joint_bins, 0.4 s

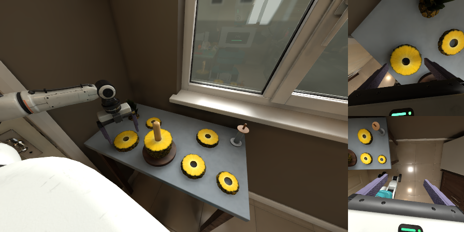R joints -21 140 47 88 -44 102 -147, 402 -282 413, 0 0 -100, 0 -100 0, 128. L joints 119 94 -127 111 85 -83 86, 340 479 59, 0 0 -100, 93 -36 0, 128. Torso joints 395. Base. Head 33 40. Camera 142 46 524, 65 41 -64, 54 -84 0

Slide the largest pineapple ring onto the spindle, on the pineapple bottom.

128 128 128 128 128 128 128 255 120 126 123 127 125 141 131 255 128 128 128 128 128 128
